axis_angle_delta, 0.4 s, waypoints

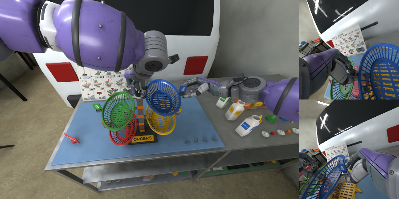R 498 -201 1067, 1 87 -50, 100 0 1, 24, tips 15 27 125, 24 66 125, 6 66 125, -10 40 66. L 495 -4 1090, 0 0 -100, -86 -51 0, 24, tips 16 -25 124, 24 -63 126, 6 -65 125, -10 -41 60. Base. Head -6 44. Camera 136 -9 1388, 72 -8 -69, -11 -99 0

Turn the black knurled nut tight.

right position: -0.1 0.0 0.0; rotation: -0.63 0.77 0.13 0.7; gripper: 2.3; thumb: 0.0 0.0 -0.1; middle: 0.0 -0.1 0.0; ring: 0.0 0.0 0.0
left position: 0.1 0.1 0.1; rotation: -0.01 0.00 -1.00 50.1; gripper: 0.8; thumb: 0.0 -2.4 -0.7; index: -0.2 1.2 -0.4; middle: 0.0 0.9 -0.4; ring: 0.0 -0.1 -0.3
base: 0.0 0.0 0.0
head: -0.2 0.0
